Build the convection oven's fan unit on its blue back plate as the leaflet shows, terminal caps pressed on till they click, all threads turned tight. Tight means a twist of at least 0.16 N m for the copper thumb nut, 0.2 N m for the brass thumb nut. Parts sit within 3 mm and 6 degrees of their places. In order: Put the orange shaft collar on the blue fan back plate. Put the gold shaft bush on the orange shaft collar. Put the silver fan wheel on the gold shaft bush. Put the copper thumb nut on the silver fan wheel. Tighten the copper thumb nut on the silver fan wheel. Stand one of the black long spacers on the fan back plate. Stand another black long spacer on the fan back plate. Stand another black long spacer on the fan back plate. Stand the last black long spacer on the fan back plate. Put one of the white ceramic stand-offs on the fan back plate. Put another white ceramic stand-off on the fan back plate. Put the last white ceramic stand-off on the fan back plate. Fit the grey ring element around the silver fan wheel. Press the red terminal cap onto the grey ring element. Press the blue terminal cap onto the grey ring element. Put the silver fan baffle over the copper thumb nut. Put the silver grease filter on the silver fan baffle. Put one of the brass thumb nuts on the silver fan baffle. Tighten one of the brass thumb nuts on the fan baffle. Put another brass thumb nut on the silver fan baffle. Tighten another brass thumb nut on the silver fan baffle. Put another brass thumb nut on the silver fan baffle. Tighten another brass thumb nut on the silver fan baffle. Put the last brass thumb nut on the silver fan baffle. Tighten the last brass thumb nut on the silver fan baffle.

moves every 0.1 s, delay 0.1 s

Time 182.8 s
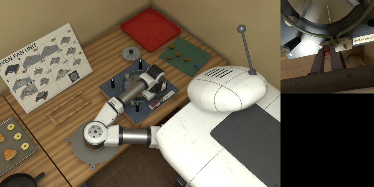C555 R517802448500600500575500566014e458749379

hold
hold
R500500500500500500510
hold
hold
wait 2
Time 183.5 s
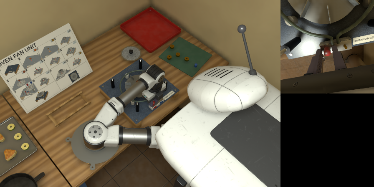C555 R517802448500600500575500566024e458749379

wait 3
R501491500
R502481502500500500503
R509471511
R518467521
R527471532
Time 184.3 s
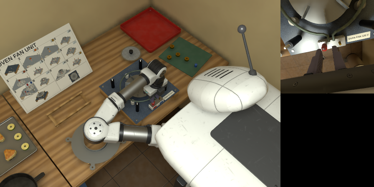C555 R518795449500600500575500566024e458745382

R533480539
R536490543e516483565
R537496544e519489563
R537501545
R537504544
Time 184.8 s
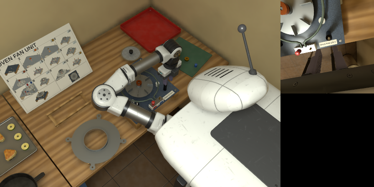C555 R536786471500600500575500566027e465734411

R537507544500500500500
R537509544
R536512544
R536514544e533510545
R535516543
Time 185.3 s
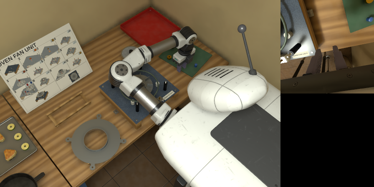C555 R553789491500600499575501566027e480732439

R535518543
R534521542
R534524541
R532528539
R529531536
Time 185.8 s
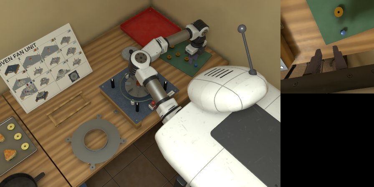C555 R573800515500600499575501566027e499738459

R521534526
R512534516
R504527507
R500518502
R499509500
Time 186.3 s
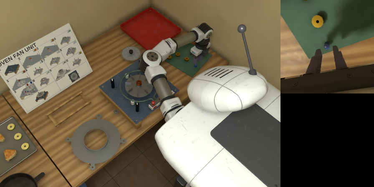C555 R581815525500600500575500566027e512747467

hold
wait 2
R500500500
R500501500
R500507500
R500513500499500500500
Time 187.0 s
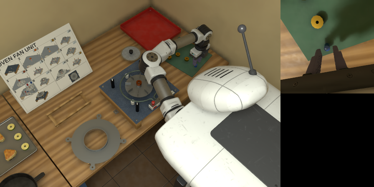C555 R581817525500600500575500566027e511748467

R500515500
R500513500
hold
R500502500
hold
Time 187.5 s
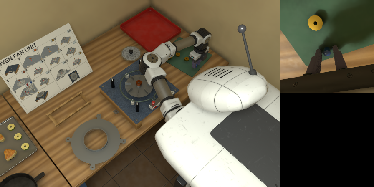C555 R581822524500600499575501566027e512751468

R499500500500500500472
hold
R500500500
hold
hold
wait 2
